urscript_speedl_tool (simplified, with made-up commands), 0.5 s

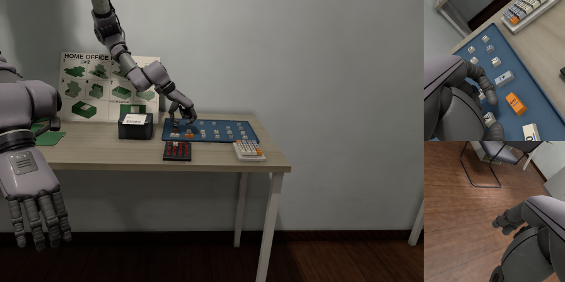R -274 367 472, 0 100 0, 71 0 -71, 96, tips 15 -12 123, 26 105 124, 5 106 125, -16 106 122, -40 102 103. L -89 411 1174, 0 100 -1, -99 -1 -12, 12, tips 15 -28 108, 23 -65 110, 5 -44 74, -11 -40 66, -27 -37 60. Base. Camera 460, 2 38 93, 100 -6 0

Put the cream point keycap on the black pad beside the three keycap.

right: speedl(in_tool([0.000, 0.000, 0.000, 0.00, 0.00, 0.00]), a=5)
right: rq_move(0)
right: set_thumb([0.000, 0.000, 0.000])
right: set_index([0.000, 0.000, 0.000])
right: set_middle([0.000, 0.000, 0.000])
right: set_ring([0.000, 0.000, 0.000])
right: set_little([0.000, 0.000, 0.000])
left: speedl(in_tool([-0.098, -0.028, 0.001, 0.01, 0.01, -1.34]), a=5)
left: rq_move(225)
left: set_thumb([0.000, 0.000, 0.000])
left: set_index([0.000, 0.000, 0.000])
left: set_middle([0.000, 0.000, 0.000])
left: set_ring([0.000, 0.000, 0.000])
left: set_little([0.000, 0.000, 0.000])
set_base([0.000, 0.000, 0.000])
